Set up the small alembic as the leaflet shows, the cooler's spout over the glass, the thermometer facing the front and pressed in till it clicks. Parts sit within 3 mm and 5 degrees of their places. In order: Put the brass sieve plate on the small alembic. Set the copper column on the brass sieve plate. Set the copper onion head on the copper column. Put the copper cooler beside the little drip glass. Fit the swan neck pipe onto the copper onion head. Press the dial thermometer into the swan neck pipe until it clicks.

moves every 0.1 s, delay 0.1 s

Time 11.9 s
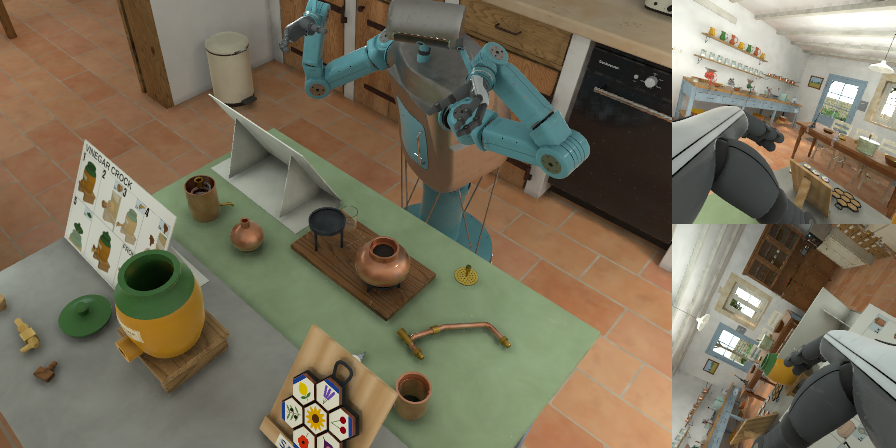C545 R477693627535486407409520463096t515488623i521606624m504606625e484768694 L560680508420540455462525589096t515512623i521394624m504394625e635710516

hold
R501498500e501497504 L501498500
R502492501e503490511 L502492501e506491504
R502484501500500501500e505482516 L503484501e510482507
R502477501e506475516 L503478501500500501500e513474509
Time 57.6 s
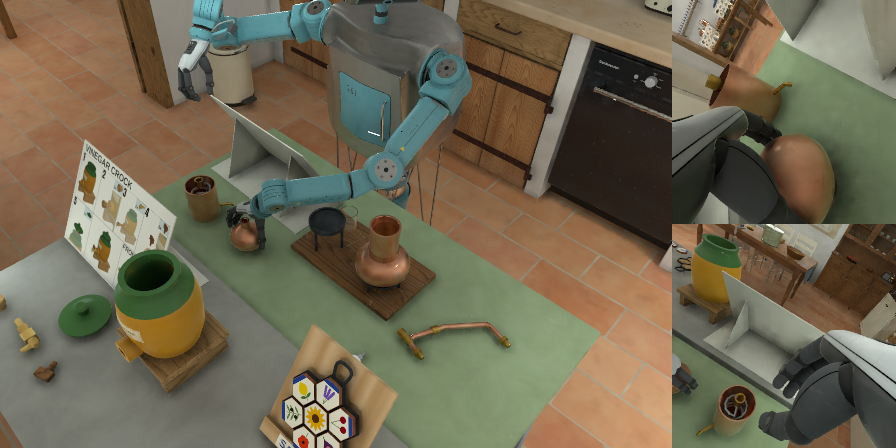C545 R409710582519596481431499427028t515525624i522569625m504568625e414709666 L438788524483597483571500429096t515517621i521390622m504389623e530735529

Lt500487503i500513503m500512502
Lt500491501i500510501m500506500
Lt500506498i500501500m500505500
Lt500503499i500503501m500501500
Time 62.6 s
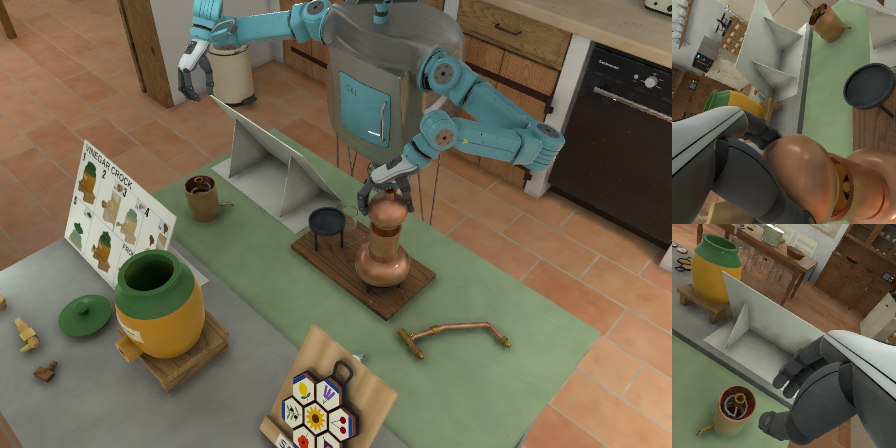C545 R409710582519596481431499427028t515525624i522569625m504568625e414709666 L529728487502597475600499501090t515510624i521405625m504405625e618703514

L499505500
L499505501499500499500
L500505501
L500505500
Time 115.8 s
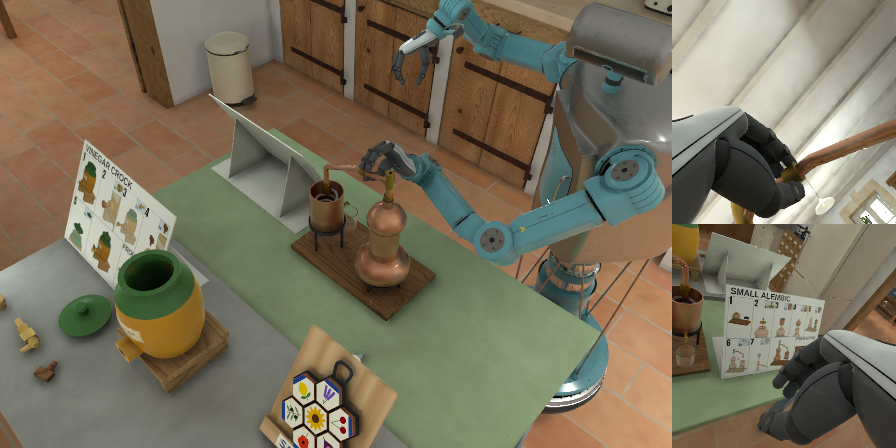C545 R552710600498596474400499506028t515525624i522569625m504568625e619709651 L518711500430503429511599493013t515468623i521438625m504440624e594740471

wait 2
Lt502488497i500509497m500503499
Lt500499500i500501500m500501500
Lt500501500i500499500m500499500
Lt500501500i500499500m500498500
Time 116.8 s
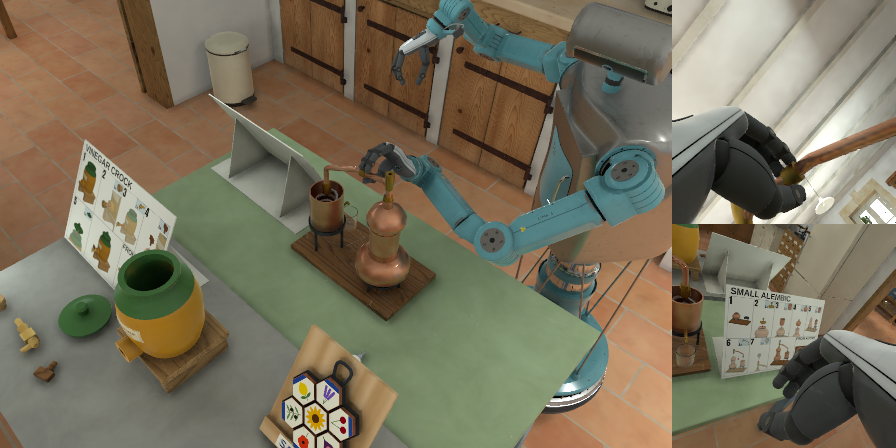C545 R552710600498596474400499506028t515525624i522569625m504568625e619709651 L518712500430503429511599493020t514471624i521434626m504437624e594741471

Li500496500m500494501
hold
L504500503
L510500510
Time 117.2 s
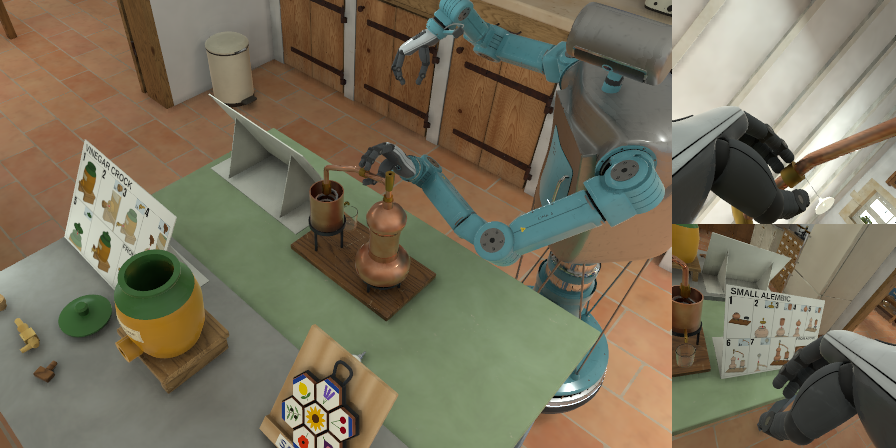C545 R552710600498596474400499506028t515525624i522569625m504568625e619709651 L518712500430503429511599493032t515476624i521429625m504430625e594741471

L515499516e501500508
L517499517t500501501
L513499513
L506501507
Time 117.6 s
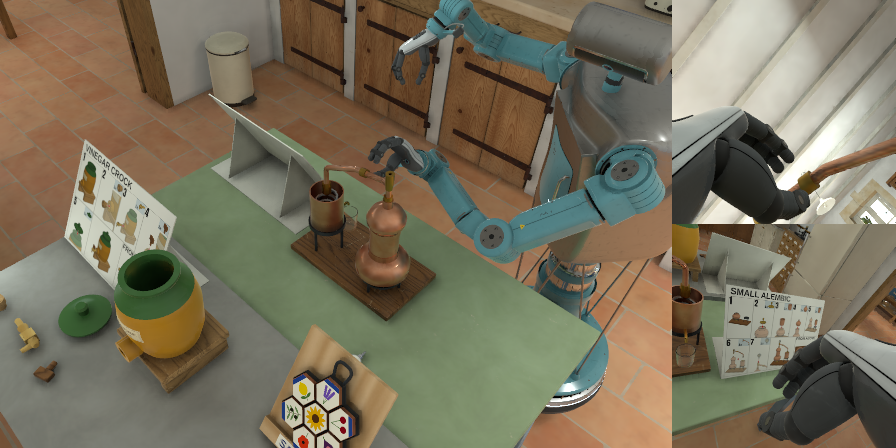C545 R552710600498596474400499506028t515525624i522569625m504568625e620709651 L524711506430503429511599493033t515477624i521429625m504430625e595741474

hold
L500500500
hold
L501499500t500502500i500498500m501498500
L507494505502501498500t500507500i500493500m501492500
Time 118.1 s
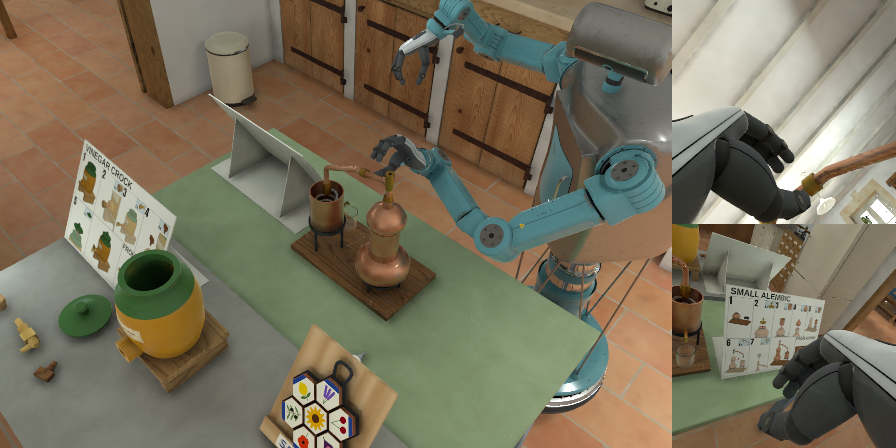C545 R552710600498596474400499506028t515525624i522569625m504568625e619709651 L525712507430503429511599493033t515477625i521429625m504429625e595741475

L515486510504502496500t500513500i500488500m500487500
L526476507507502492500i500489500m500489500
L533470497509503489500
L532471479510504488500e499501488
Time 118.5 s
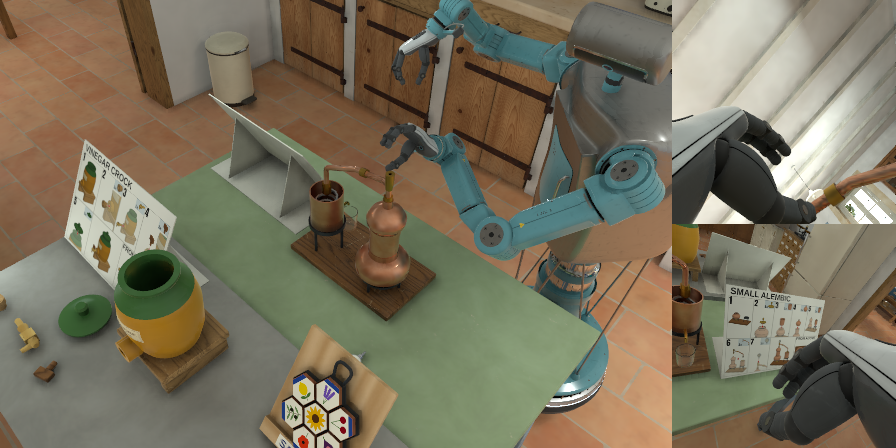C545 R552710600498596474400499506028t515525624i522569625m504568625e620709651 L534703509428517432521598502058t515490625i521416625m504416625e596742476

L526476462510504488500
L516482451509504488500
L509488447509504487500
L500495445509505487500e509508475
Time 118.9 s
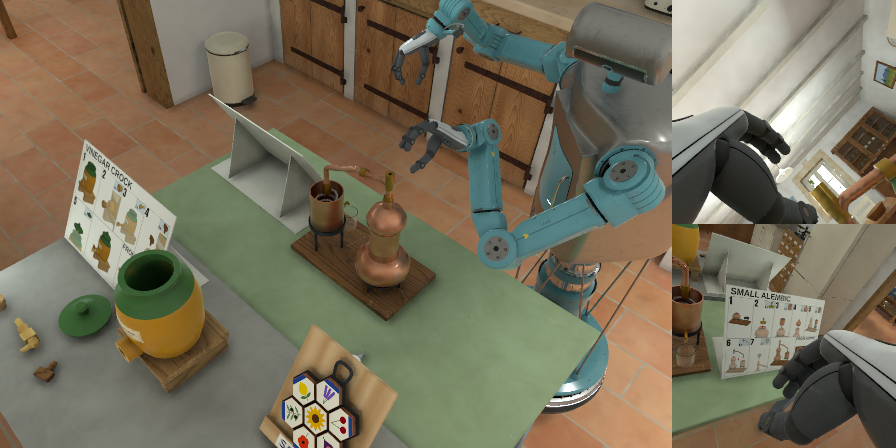C545 R552710600498596474400499506028t515525624i522569625m504568625e619709651 L542696491429539441540591513060t515490625i521416625m504416625e596743465

L493501445510505486500e514512481
L486508448510506486500e515513485
L480515452509507486500e513509481
L476523455508507486500
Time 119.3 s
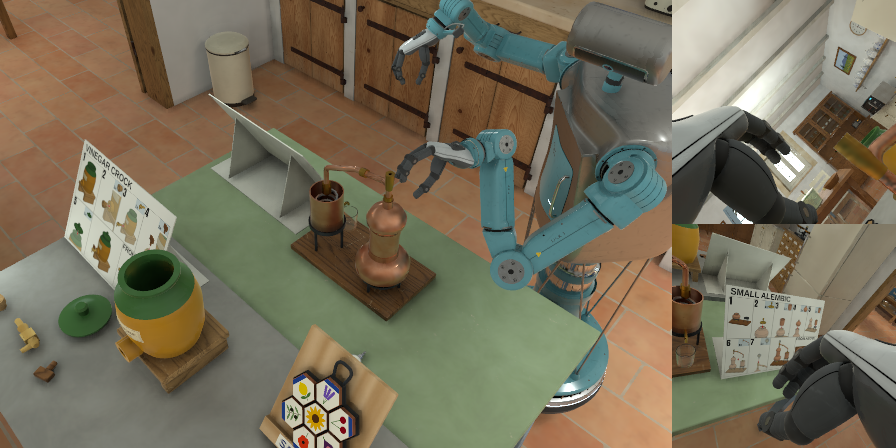C545 R552710600498596474400499506028t515525624i522569625m504568625e620709651 L537700470435561455559578520060t515490625i521416625m504416625e602748457

L474527458508508486500
L475531461508509486500
L476534463508509486500
L477537464507509486500
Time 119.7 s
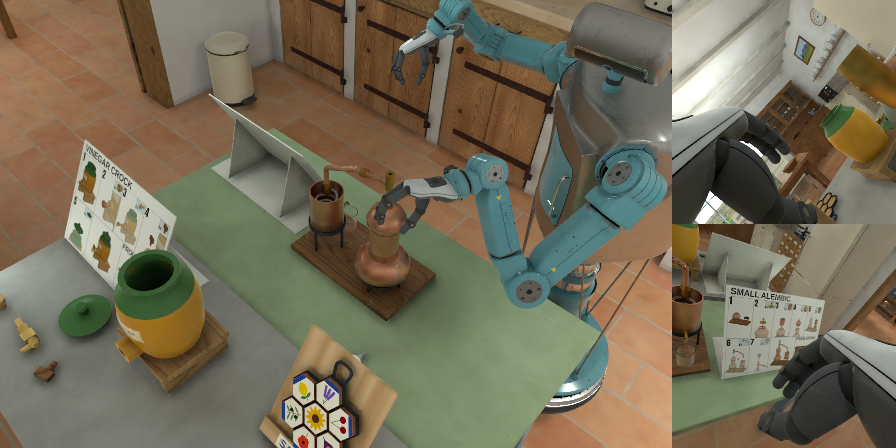C545 R552710600498596474400499506028t515525624i522569625m504568625e620709651 L529711455443576468574564519060t515490625i521416625m504416625e605749450

L478539465507510487500
L480541466506511487500
L482542467505511486500
L483543468505511486500
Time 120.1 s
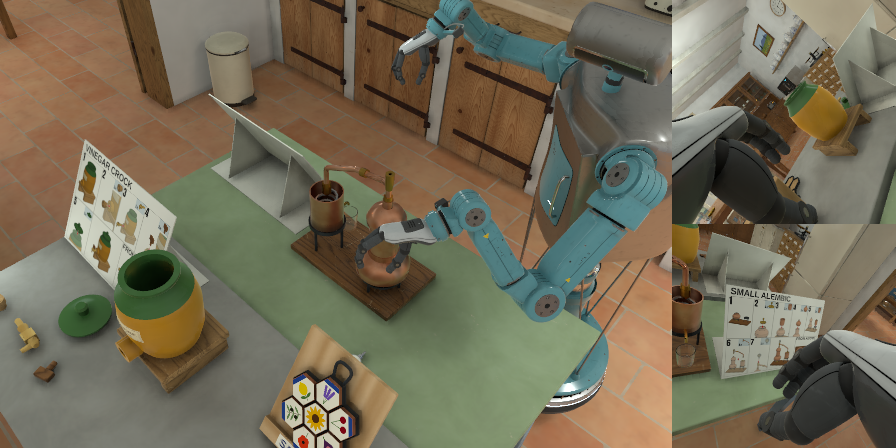C545 R552710600498596474400499506028t515525624i522569625m504568625e620709651 L519730439458590484589543511060t515490625i521416625m504416625e611748438

L483543470505512486500
L485544473504512486500
L486546475503512486500
L487547479502513486500
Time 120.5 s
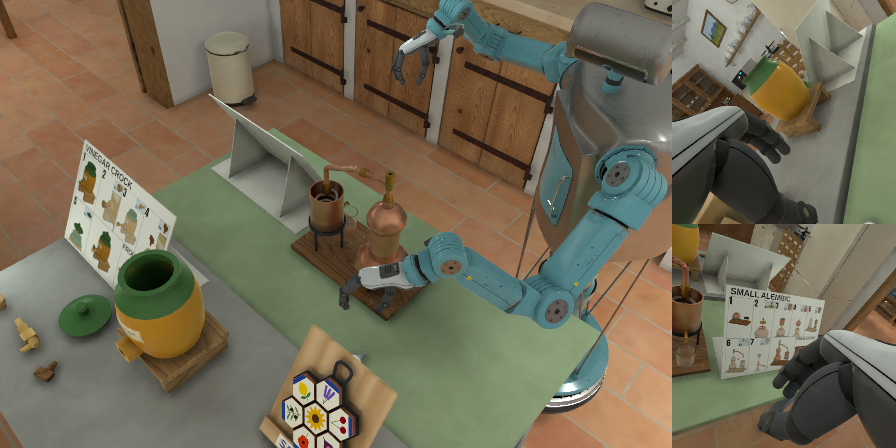C545 R552710600498596474400499506028t515525624i522569625m504568625e620709651 L514749428476597496597524496060t515490625i521416625m504416625e610743432

L488547482502513487500
L490548488501513487500
L492547492500512487500
L495539497499509491500
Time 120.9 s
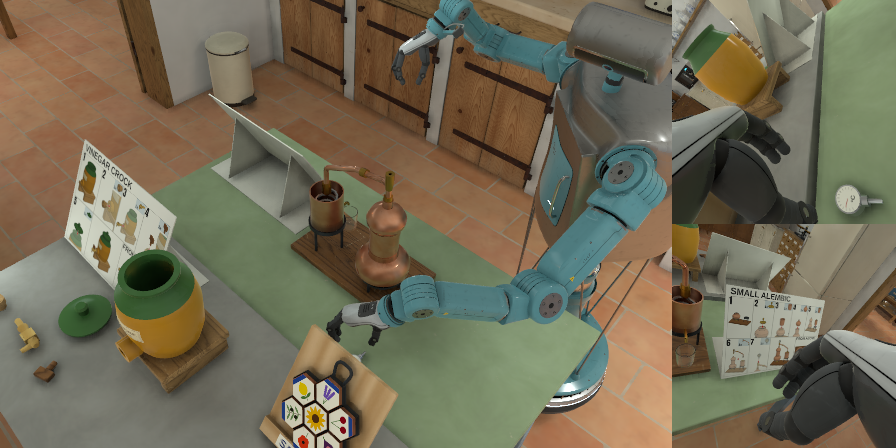C545 R552710600498597474400499506028t515525624i522569625m504568625e619709651 L510769422495600500597505478060t515490625i521416625m504416625e603735432

L498529501499505495500
L500516502
L500505501500501499500
L500501500
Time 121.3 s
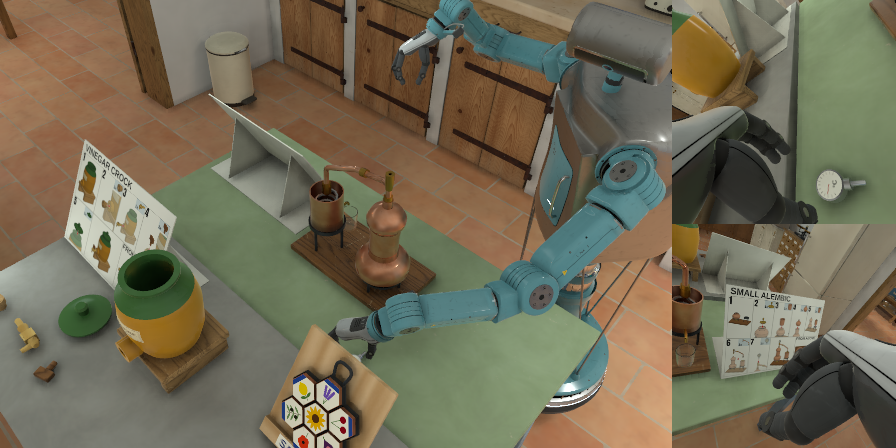C545 R552710600498597474400499506028t515525624i522569625m504568625e619709651 L510777423500600500596500473060t515490625i521416625m504416625e600734434

L500500500500500500500
hold
hold
L500510502t500495500i500505500m500505500
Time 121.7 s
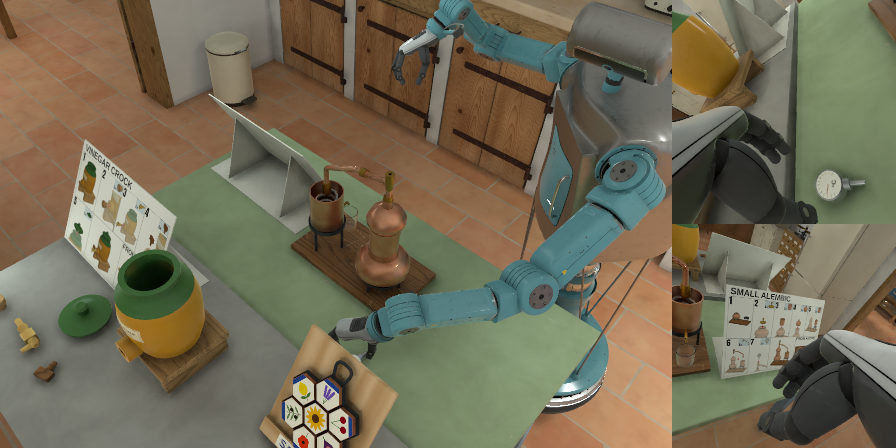C545 R552710600498596474400499506028t515525624i522569625m504568625e619709651 L510777423500600500596500473060t515490625i521416625m504416625e600734434

L500519505t501493499i500504500m500502500
L500525507t500498500i500502500
L499524506t500497500i500502500m500502500
L499522505t500489499i500508499m500505499
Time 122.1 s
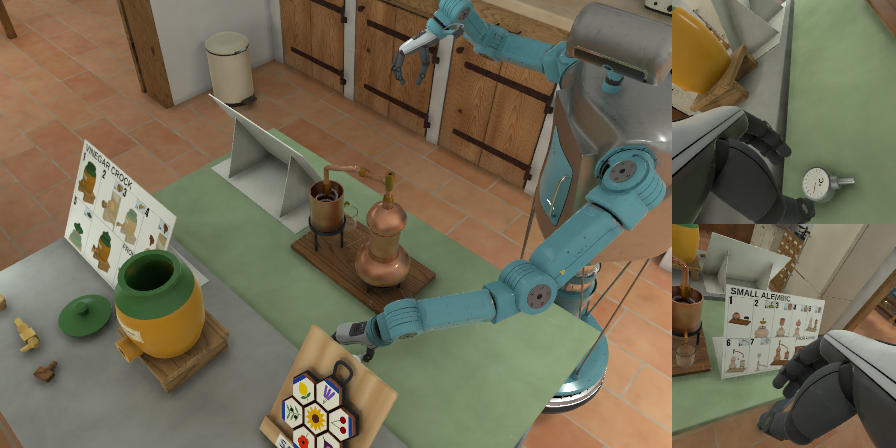C545 R552710600498596474400499506028t515525624i522569625m504568625e619709651 L510785425500600500596500473052t515486624i521419625m504418625e600735435

L500519503t500498500i500502500m500501500
L500517502t500503500i500499500m500500501
L500515501m500499500
L500508500
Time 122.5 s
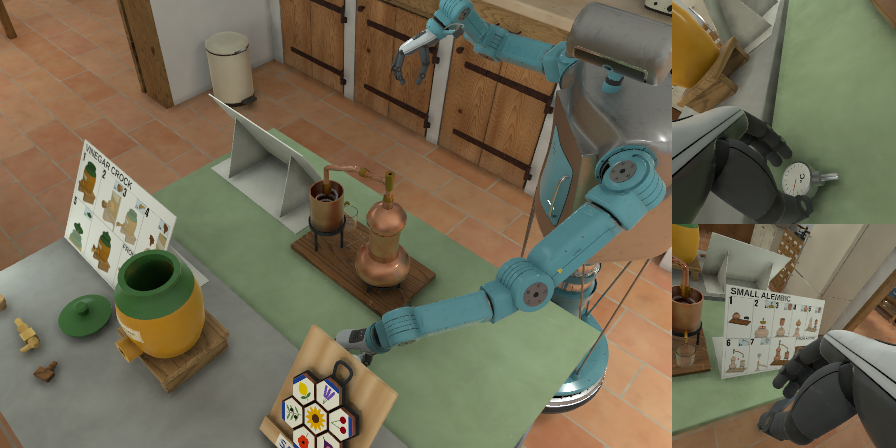C545 R552710600498596474400499506028t515525624i522569625m504568625e619709651 L510793426500600500596500473048t515484624i521421625m504420625e599736438

hold
hold
Lt500497500i500503500m500502500
Lt500491500i500508500m500508500
Lt500487500i500512500m500511500
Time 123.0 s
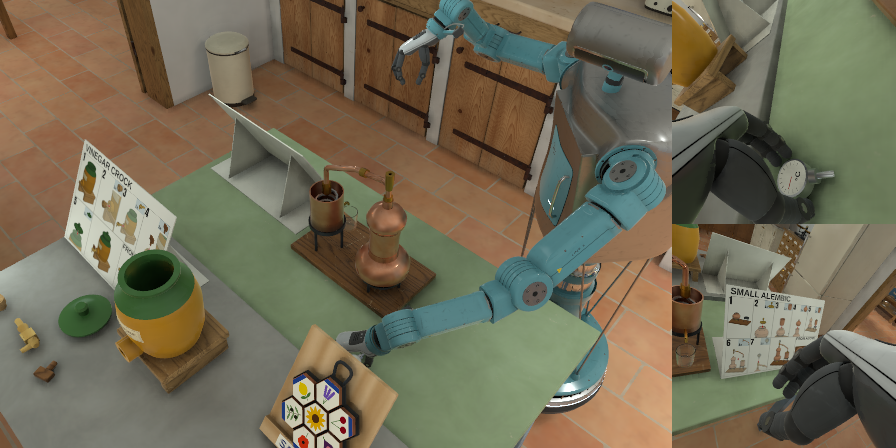C545 R552710600498596474400499506028t515525624i522569625m504568625e619709651 L510794426500600500596500473046t515484624i521423625m504422625e599736438

Lt500489500i500511500m500511500
Lt500496499i500502500m500499500
Lt502484495i499509497m500500499
Lt503473491i499516495m500504498
